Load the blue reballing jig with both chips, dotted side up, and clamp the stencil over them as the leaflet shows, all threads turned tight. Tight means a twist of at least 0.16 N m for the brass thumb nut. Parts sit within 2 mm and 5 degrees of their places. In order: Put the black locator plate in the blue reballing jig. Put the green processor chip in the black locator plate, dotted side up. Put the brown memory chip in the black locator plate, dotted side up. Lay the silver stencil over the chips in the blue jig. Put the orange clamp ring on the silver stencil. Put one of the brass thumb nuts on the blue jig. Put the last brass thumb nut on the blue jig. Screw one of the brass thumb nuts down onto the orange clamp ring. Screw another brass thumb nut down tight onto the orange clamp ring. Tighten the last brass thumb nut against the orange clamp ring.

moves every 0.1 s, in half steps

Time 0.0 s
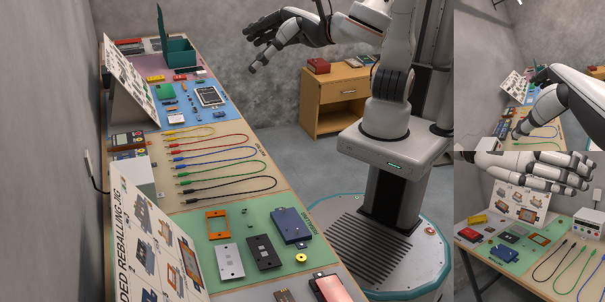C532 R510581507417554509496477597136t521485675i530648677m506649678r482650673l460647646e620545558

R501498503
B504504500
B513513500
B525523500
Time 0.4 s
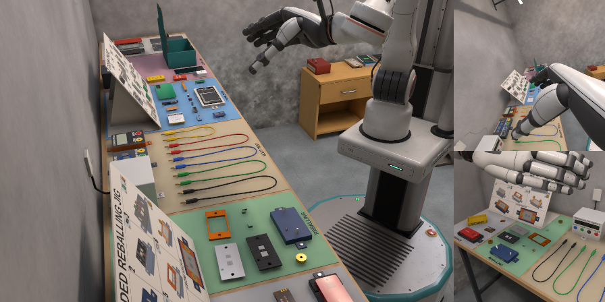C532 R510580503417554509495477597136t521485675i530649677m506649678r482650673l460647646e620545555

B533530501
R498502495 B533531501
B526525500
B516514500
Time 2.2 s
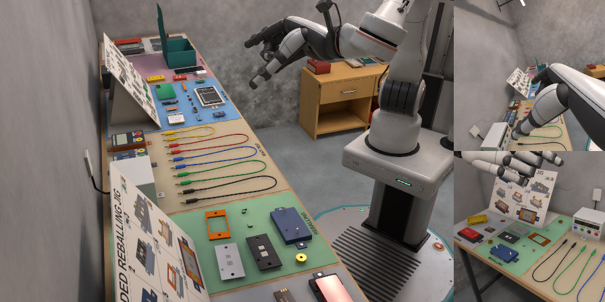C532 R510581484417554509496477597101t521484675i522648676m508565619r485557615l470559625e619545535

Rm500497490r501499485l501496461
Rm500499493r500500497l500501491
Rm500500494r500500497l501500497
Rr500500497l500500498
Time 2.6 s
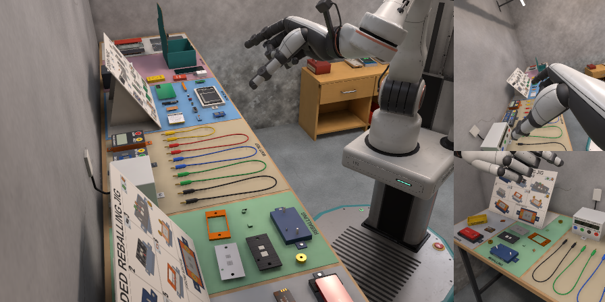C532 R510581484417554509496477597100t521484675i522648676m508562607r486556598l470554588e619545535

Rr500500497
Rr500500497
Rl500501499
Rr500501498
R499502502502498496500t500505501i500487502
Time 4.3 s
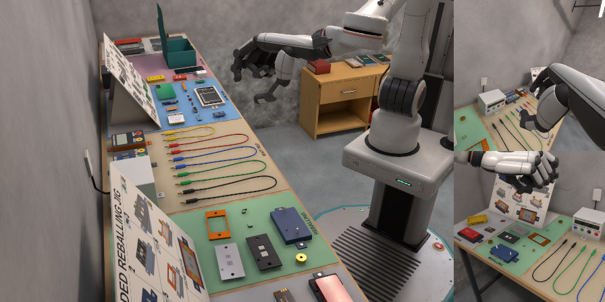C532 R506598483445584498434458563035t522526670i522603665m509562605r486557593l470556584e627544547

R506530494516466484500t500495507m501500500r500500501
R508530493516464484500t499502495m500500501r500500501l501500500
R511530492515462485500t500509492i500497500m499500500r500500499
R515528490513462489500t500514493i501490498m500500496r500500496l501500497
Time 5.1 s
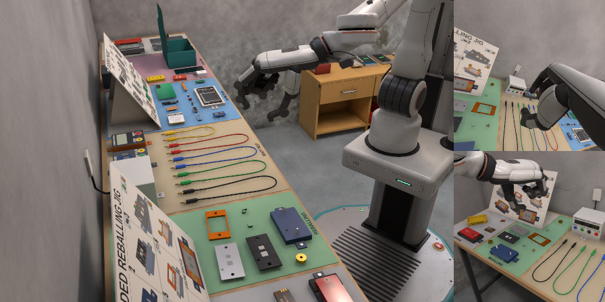C532 R512611477463593493407463507025t522533666i523598663m509562601r486557590l470556581e636545557

R524516486509458500500
R525514484508458502500r500500503l500500503
R525510484507462504500l501500501
R522506485504466505500
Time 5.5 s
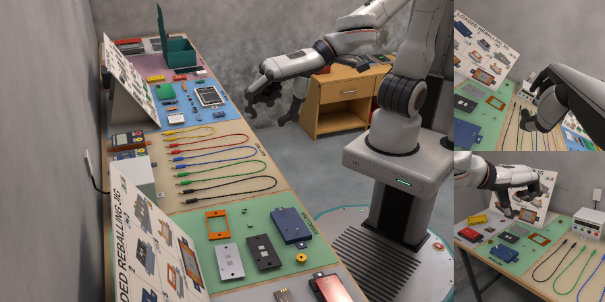C532 R518614473463592489411462477035t522527663i522605665m509562606r486557594l470556584e643547562

R516502491502474505500
R512500495500482504500
hold
hold
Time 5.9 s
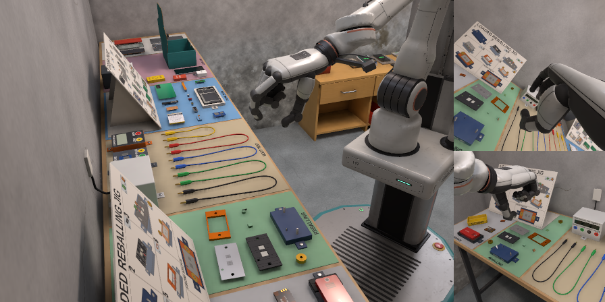C532 R520614472462591485415459467035t522527663i522605665m509562606r486557594l470555584e646548564

R500500500500500500500
R500500500
hold
hold
R500504500
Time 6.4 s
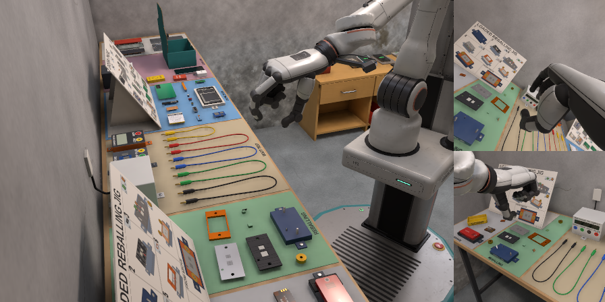C532 R520614472462591486415459467035t522527663i522605665m509562606r486557594l470555584e646548564

R500514500e500514500
R499526502e500530500
R499540502e500540500
R500550500e498540499
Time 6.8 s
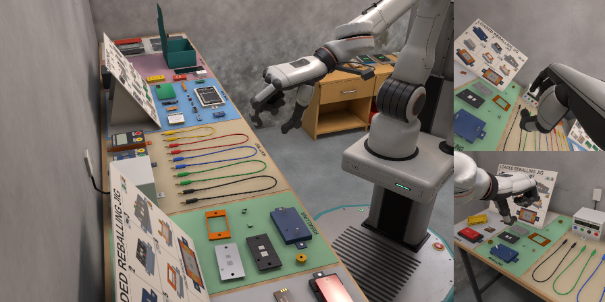C532 R520620472462591486415459467035t522527663i522605665m509562606r486557594l470555584e646554564

R500548500e498540499
R500542500e500542500
R499540502e500542500
R499540502e500542500
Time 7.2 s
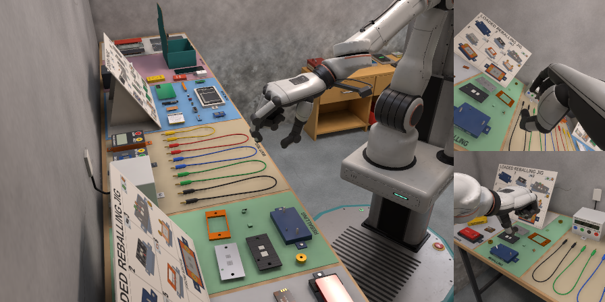C532 R520631472462591486415459467035t522527663i522605665m509562606r486557594l470555584e646562564

R500540500e500542500
R500538500e500542500
R500542500e500542500
R499540502e500540500
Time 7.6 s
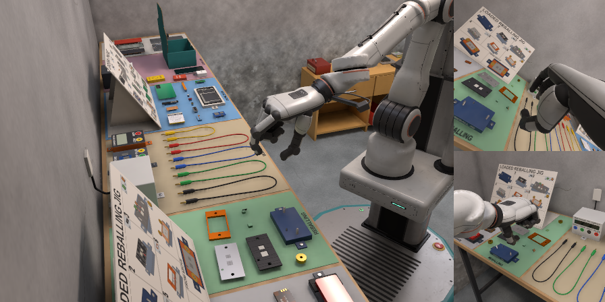C532 R520640472462591485415459467035t522527663i522605665m509562606r486557594l470555584e646572564

R500532500e502540501
R500518500e503534504
hold
hold
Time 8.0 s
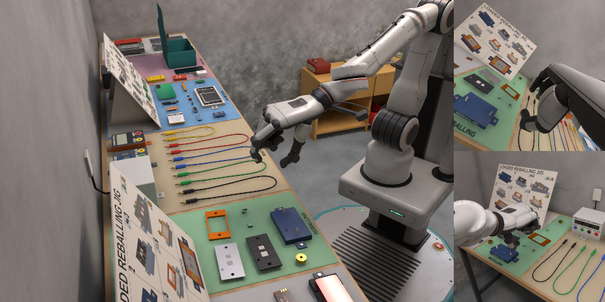C532 R520644472462591485415459468035t522527663i522605665m509562606r486557594l470555584e646578564

hold
hold
hold
R497508485502502496500
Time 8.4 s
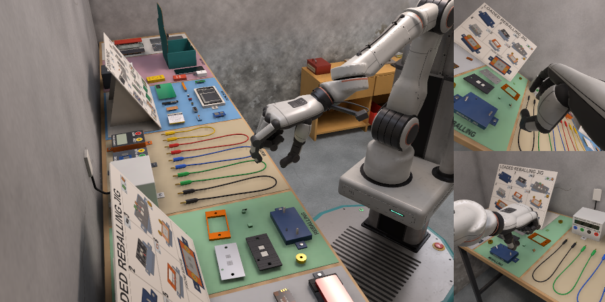C532 R520644472462591486415459468035t522527663i522605665m509562606r486557594l470555584e646578564

R492518464503502490500
R487528440505504482500
R482534424507504479500
R480542412508504477500
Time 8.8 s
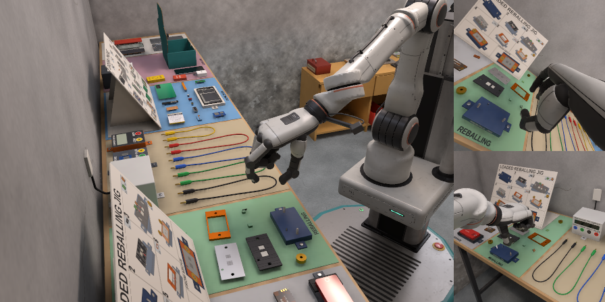C532 R517651458475596491409473469035t522527663i522605665m509562606r486557594l470555584e633574554

R479544409506504476500
R479542409506504476500
R480542412505504478500
R482542420505504482500
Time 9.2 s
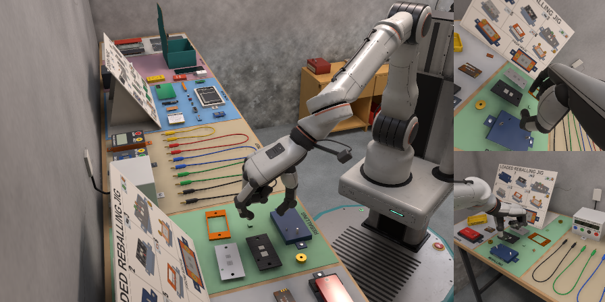C532 R514662438493600498405492471035t522527663i522605665m509562606r486557594l470555584e615575533

R485540431503502486500
R489534449500502491500
R494526469
R498516483
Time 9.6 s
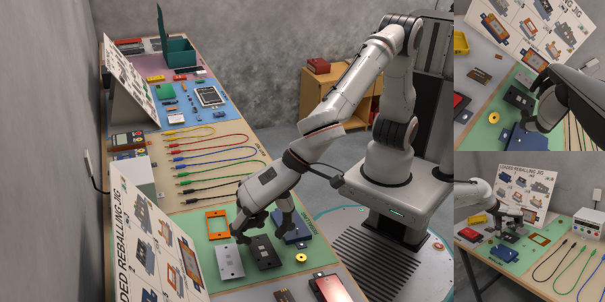C532 R512669428499600500404499472035t522527663i522605665m509562606r486557594l470555584e606579521

R499510490
hold
hold
R501498503
hold
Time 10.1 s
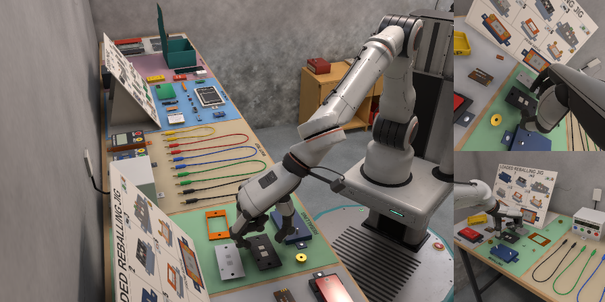C532 R512670427498600499404498472035t522527663i522605665m509562606r486557594l470555584e605580520

hold
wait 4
R502496505
hold
R501496503
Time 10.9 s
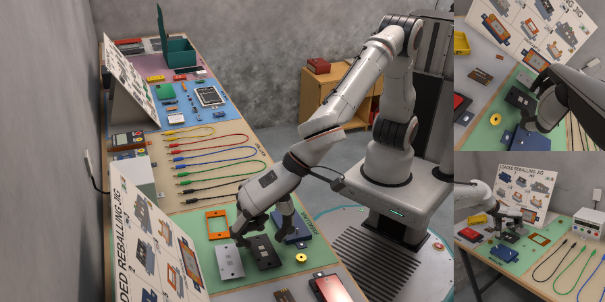C532 R512670427498600499404498472035t522527663i522605665m509562606r486557594l470555584e606580521

hold
hold
R503506490
R506516481
R504522484
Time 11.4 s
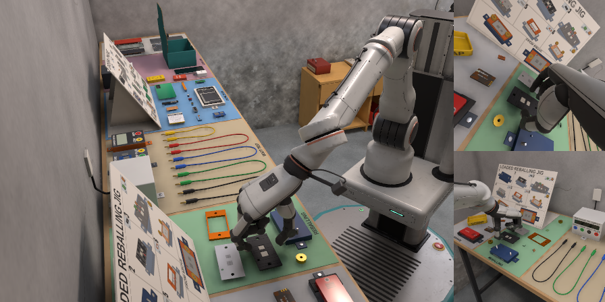C532 R513672425498600499404498472035t522527663i522605665m509562606r486557594l470555584e605580519

R500522496
R501516503
R501512503
hold
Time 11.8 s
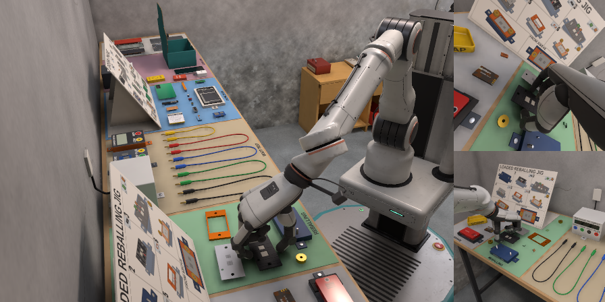C532 R513676424498600499404498472035t522527663i522605665m509562606r486557594l470555584e604581517

hold
R501500503
hold
Rt499500500
hold
Rt501506492i501495492
Rt502511492i502490492
R499498502t503511493i502489494
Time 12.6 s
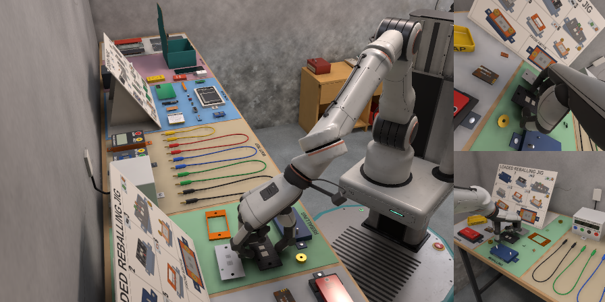C532 R513676424498600499404498472027t523533657i523600658m509562606r486557594l470555584e604581517

Rt500498503i500501501
Rt499499503i500499501m500500497r500500498l500500498
Rt498500502m500500496r500500496l500501497
Rt499502499i500498498m500500495l500501497
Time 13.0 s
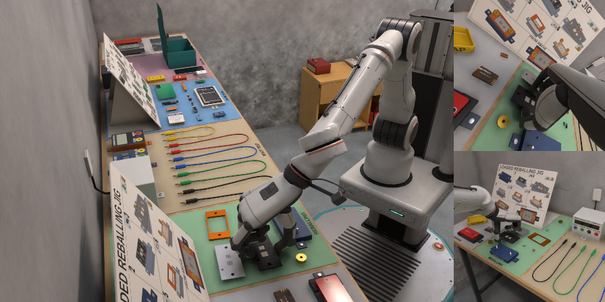C532 R513676424498600499404498472027t523532659i523600659m509562603r486557592l470556583e604581517

Rt500502498r500501497l500501497
Rm500500497r500501498
Rr500501498
R501498503i500498499
Rt500502499
Rt501503499i501497498m500500499r500500499l501500499
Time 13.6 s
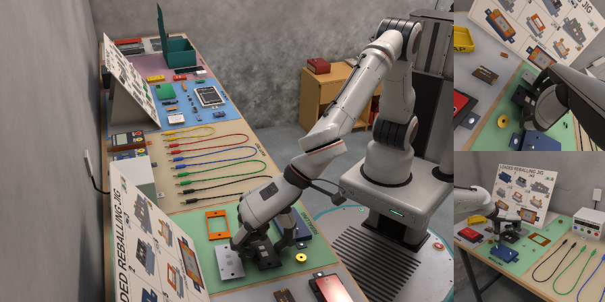C532 R513676424498600499404498472027t523533657i523600657m509562599r486558588l469557580e604581517

R501496503i501496498m500500498r499501498
R501492503t501505498i501494498l501500498
R501482503t501507496i501494498m500500498r500501498
R500468500i501493498m500500498r500501498l500501498
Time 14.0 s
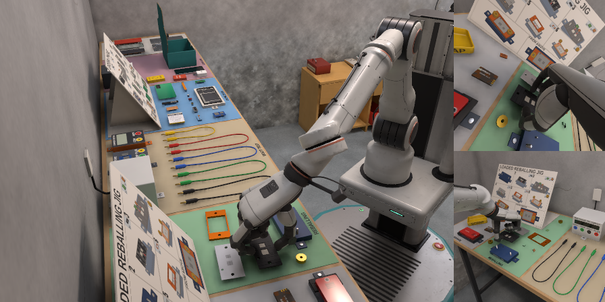C532 R513674424498600499404498472027t524532656i524600657m509562596r486559586l470557578e604581518

R509458509t500508496m500501497r500501497l500501498
R523458529i501492497
R539466546500498500500t500509497i501491497m500501498r500501498l501500498
R551484562
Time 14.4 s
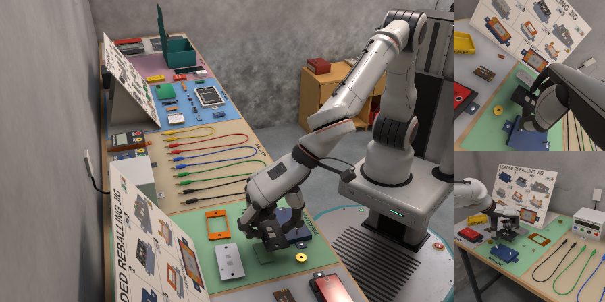C532 R519666431498600499404498471028t524532656i523600657m509563593r486560583l470558575e609578525

R555496566t500510496i501490496m500500498r500501498l500501498
R552500563
R545504552t500512496i502489495m500500497r499501498
R534508541
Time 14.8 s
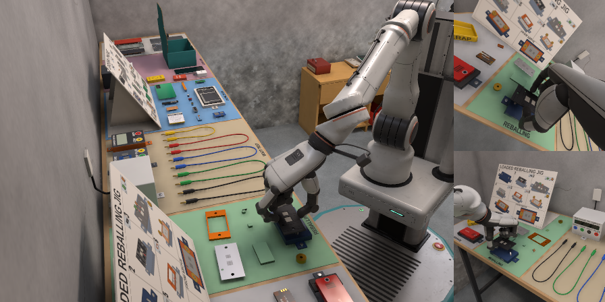C532 R529667443497600498404497472028t524532655i523600657m509563591r486561581l469559574e619574537

R522510526
R512508516m500501499r500500498l500500499
R507504508
hold
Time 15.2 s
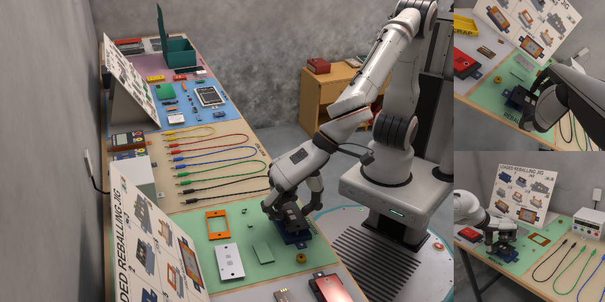C532 R531668446498600499404498471029t523532655i524600656m509564589r486561580l468559573e622574541

hold
hold
hold
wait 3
R499500502496498500500
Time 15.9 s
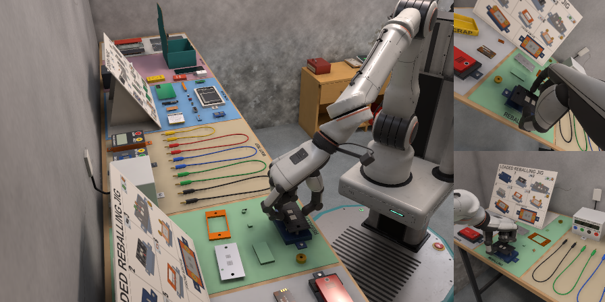C532 R532668446498600499404498471029t523532655i524600656m509564589r486561580l468559573e622574541

R499500502491496500500
R498502504491498500500
R498502504494500499500
R499504502
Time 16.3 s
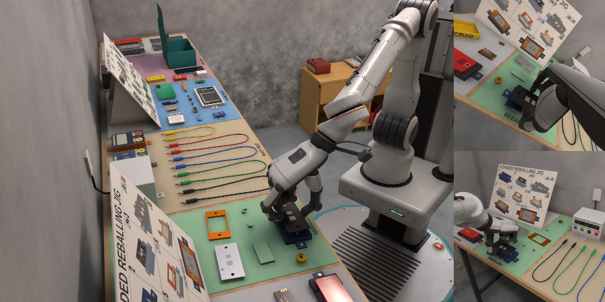C532 R531669446499600494405497470029t523532655i524600656m509564589r486561580l468559573e623574542

hold
R500502500
R501502503
R501504503
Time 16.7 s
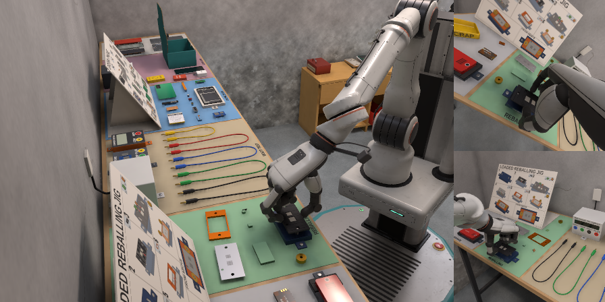C532 R531670446499600494405497470029t523532655i524600656m509564589r486561580l468559573e623574542

R499506502
R500508500
R502510501
R502508501
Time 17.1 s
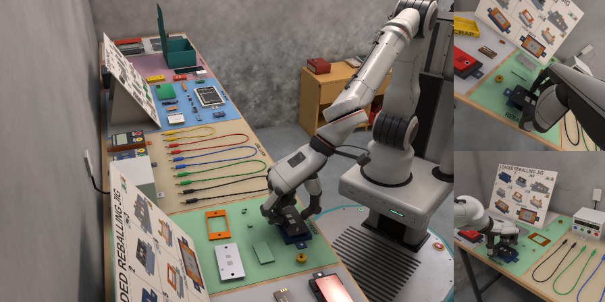C532 R531672446499600494405497470029t523532655i524600656m509564589r486561580l468559573e622574541

R499508502
R499508502
R501506503
R502502501
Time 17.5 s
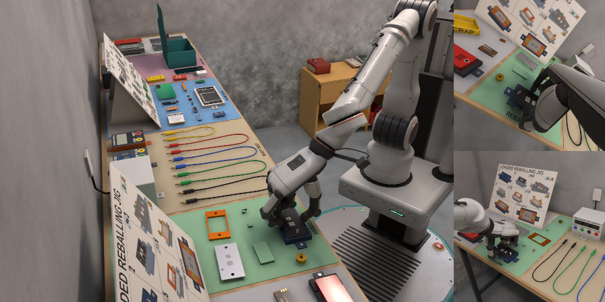C532 R531674446499600494405497470029t523532655i524600656m509564589r486561580l468559573e622574541

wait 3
R499500502t501506499i501494498
Rt500499500i500499500
Rt500499502i500501500
Rt499498503i500502501
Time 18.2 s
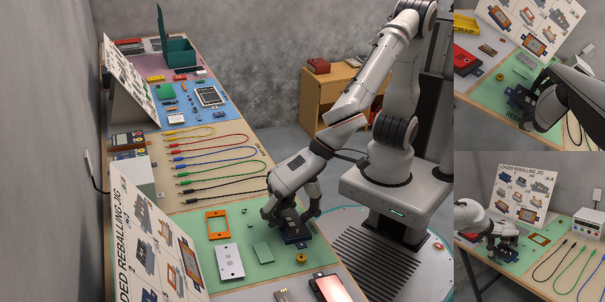C532 R531674446499600494405497470029t523532656i524600656m509564589r486561580l468559573e622574541

Rt497499504i499503502
Rt499499503
hold
Rt499498502
R501504503
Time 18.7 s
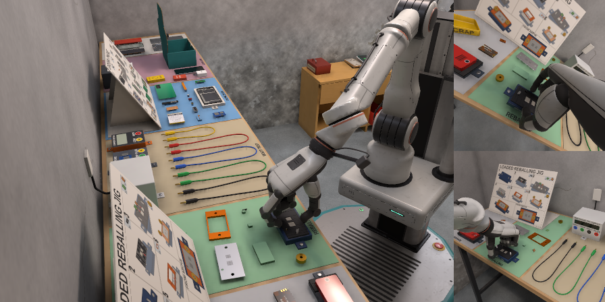C532 R531673446499600494405497470030t523532658i523603658m509564589r486561580l468559573e622574541

R501502503t498497502
R501490503t497497502
R499470502t496497501
R478458504496498498500t502505495i501494498m500498516r500497514l502497512
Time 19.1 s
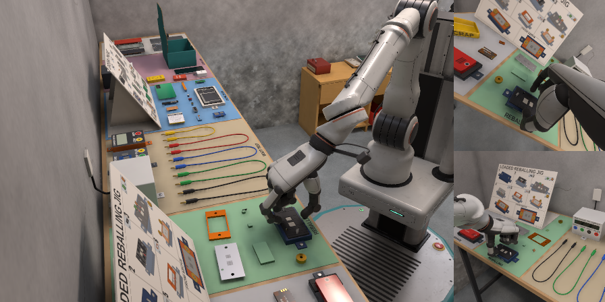C532 R531669446499600493405497470032t519530660i523602658m509564590r486560580l468559573e622574542

R440464506493496496500t505512494i502489498
R408478509489496494500t504511496i501489499r500498511
R394490511488496493500t502507499i501490500
R387496511488494493500i500495500m500500501
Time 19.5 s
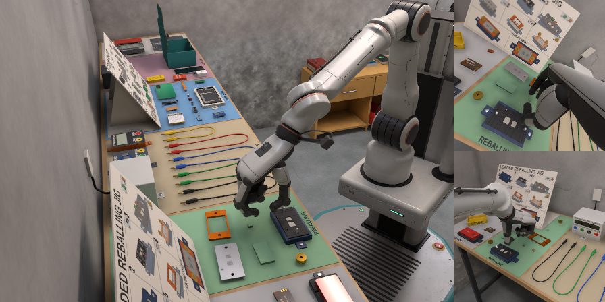C532 R511665447505599487406500466013t524542655i525589657m509562605r486557593l470556584e615575537

R382498511486494492500t500504500i501495500
R384500512485496494500t499497499i500498499
R386498513485496494500t500501498i501494497m500500498r500500498l500500498
R389504512487496495500t500502500i500499500m500500501r500500501l500499500
